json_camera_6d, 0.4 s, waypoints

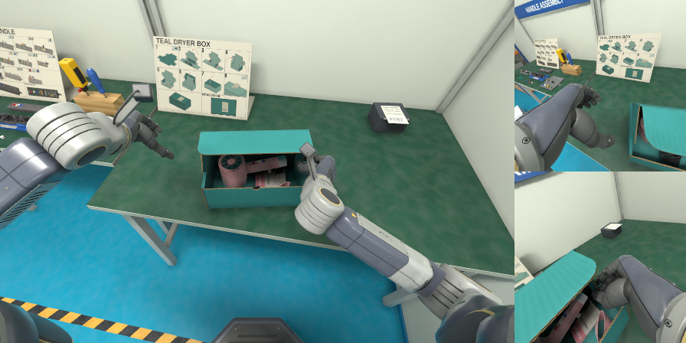R 128 -25 628, -39 -19 90, 88 -36 30, 3, tips 16 35 124, 22 55 126, 4 50 123, -13 58 120, -27 49 109. L -225 -70 537, 35 32 88, 55 70 -46, 74, tips 15 -2 124, 21 -91 125, 4 -91 126, -12 -92 122, -28 -93 108. Base. Head 0 50. Camera 633, 0 -64 -77
{"right": {"position": [0.128, -0.025, 0.628], "rotation": [-0.267, -0.912, -0.311, 0.883, -0.361, 0.301], "gripper": 0.003, "thumb": [0.016, 0.035, 0.124], "index": [0.022, 0.055, 0.126], "middle": [0.004, 0.050, 0.123], "ring": [-0.013, 0.058, 0.120], "little": [-0.027, 0.049, 0.109]}, "left": {"position": [-0.225, -0.070, 0.537], "rotation": [0.762, -0.644, -0.068, 0.547, 0.696, -0.464], "gripper": 0.074, "thumb": [0.015, -0.002, 0.124], "index": [0.021, -0.091, 0.125], "middle": [0.004, -0.091, 0.126], "ring": [-0.012, -0.092, 0.122], "little": [-0.028, -0.093, 0.108]}, "base": [0.000, 0.000, 0.000], "head": [0.000, 0.879]}

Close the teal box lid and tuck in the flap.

{"right": {"position": [0.125, -0.025, 0.629], "rotation": [-0.275, -0.909, -0.312, 0.875, -0.371, 0.310], "gripper": 0.000, "thumb": [0.013, 0.047, 0.120], "index": [0.020, 0.038, 0.120], "middle": [0.004, 0.050, 0.123], "ring": [-0.013, 0.058, 0.120], "little": [-0.028, 0.050, 0.109]}, "left": {"position": [-0.192, -0.101, 0.522], "rotation": [0.908, -0.418, -0.005, 0.341, 0.749, -0.568], "gripper": 0.074, "thumb": [0.015, -0.003, 0.124], "index": [0.021, -0.092, 0.125], "middle": [0.004, -0.091, 0.126], "ring": [-0.012, -0.092, 0.122], "little": [-0.028, -0.093, 0.108]}, "base": [0.000, 0.000, 0.000], "head": [-0.003, 0.879]}
